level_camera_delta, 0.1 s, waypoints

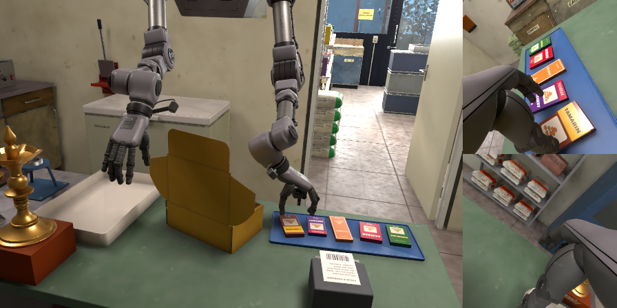R -229 382 886, 0 100 0, -26 0 -97, 96, tips 15 -12 123, 26 105 124, 5 106 125, -16 106 122, -40 102 103. L 209 544 993, 1 100 0, -100 1 -8, 70, tips 15 -4 125, 24 -90 126, 5 -89 125, -11 -40 66, -27 -37 60. Base. Camera 607, 1 35 94, 100 -3 0

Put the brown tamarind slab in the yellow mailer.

R499500500500500500500 L490515499500500500499t500498500i500500500m500501500r500500500l500500500
